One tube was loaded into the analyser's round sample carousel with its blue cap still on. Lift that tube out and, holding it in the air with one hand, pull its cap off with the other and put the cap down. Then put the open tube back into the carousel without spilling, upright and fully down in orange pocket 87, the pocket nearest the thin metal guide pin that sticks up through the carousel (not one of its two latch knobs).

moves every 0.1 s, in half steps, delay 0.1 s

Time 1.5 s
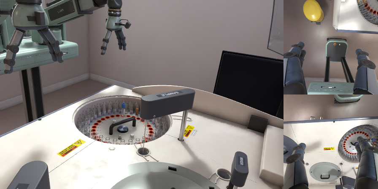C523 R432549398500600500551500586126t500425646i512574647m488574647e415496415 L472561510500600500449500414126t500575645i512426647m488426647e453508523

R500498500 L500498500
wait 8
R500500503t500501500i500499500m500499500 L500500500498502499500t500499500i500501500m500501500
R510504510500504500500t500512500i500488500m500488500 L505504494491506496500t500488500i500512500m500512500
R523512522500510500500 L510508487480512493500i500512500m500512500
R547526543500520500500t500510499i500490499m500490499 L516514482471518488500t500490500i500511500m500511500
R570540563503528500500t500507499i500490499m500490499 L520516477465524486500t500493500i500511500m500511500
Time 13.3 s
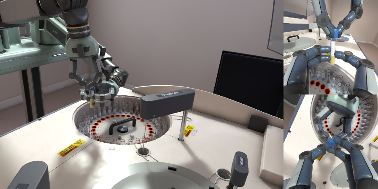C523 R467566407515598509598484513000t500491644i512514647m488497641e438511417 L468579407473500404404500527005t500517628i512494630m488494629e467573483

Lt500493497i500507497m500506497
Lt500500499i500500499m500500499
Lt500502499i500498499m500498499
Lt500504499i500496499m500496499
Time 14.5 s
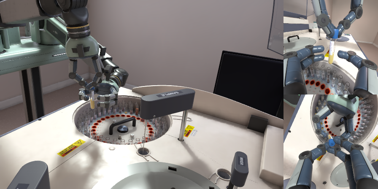C523 R467566407515599509598484513000t500490644i512514647m488497641e438511417 L468579407473500404404500527029t500524629i512478631m488478630e467573483

R506496499483500502500
hold
hold
hold
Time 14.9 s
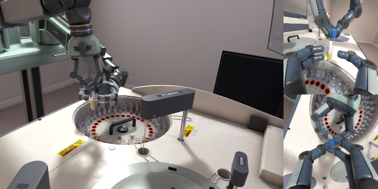C523 R467566407514599502598486514000t500490644i512514647m488497641e439511420 L468579407473500404404500527029t500524629i512478631m488478630e467573483

hold
R500498500505500506500 Lt500495500i500505500m500505500
R500498500512500511500
R500498500512500511500 Li500505500m500505500
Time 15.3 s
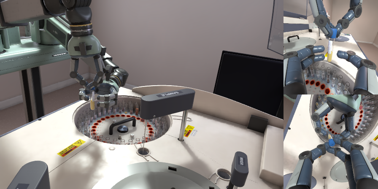C523 R467566407511599504598488514000t500490644i512514647m488497641e440510419 L468579407473500404404500527022t500520629i512481631m488481630e467573483

Lt500497500i500505500m500505500
R499498502 Li500505500m500505500
Lt500497500i500505500m500505500
Lt500497500i500505500m500505500
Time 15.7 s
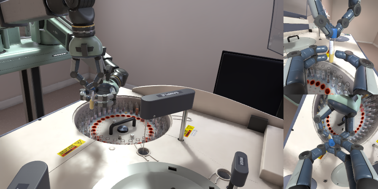C523 R467566407508599507599491513000t500490644i512514647m488497641e442510417 L468579407473500404404500527013t500517629i512486631m488487630e467573483

Lt500496500i500505500m500505500
Lt500496500i500505500m500505500
Lt500501500i500505500m500505500
Rt500518491i500470483 Lt500498498i500502499m500502499
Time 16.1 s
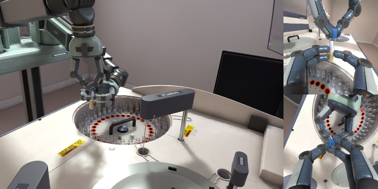C523 R467566407508599507599491513000t500490644i512514647m488497641e442510417 L468579407473500404404500527007t500515630i512490631m488491631e467573483

Lt500497498i500502498
Lt500494498i500503498m500501499
Lt500496499m500502499
Lt500496498m500504498
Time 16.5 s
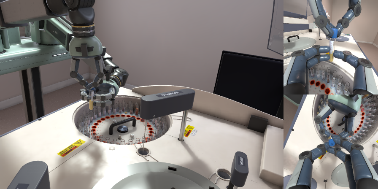C523 R467566407508599507599491513000t500490644i512514647m488496641e442510417 L468579407473500404404500527006t500514629i512491631m488491631e467573483

Lt500495497i500504498
hold
hold
Lt500497499i500502499m500503499
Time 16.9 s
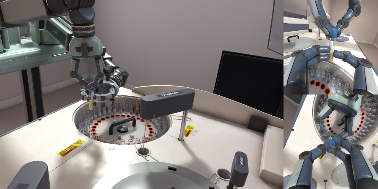C523 R467566407508599507599491513000t500490644i512514647m488496641e442510417 L468579407473500404404500527005t500514630i512491631m488491631e467573483

Lt500501500i500501500m500501500
Lt500502500i500498500m500498500
Lt500505500i500495500m500495500
Lt500508500i500489500m500489500
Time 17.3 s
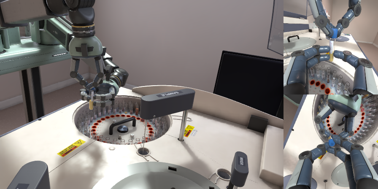C523 R467566407508599507599491513000t500490644i512513647m488496641e442510417 L468579407473500404404500527009t500516630i512489631m488489631e467573483

Lt500505500i500490500
Li500494500
hold
hold
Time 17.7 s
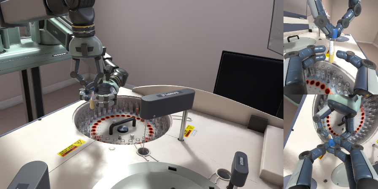C523 R467566407508599507599491513000t500490645i512513647m488496641e442510417 L468579407473500404404500527023t500521630i512481631m488481631e467573483

hold
R502498501
R503498502 Lt500499500
R505498504
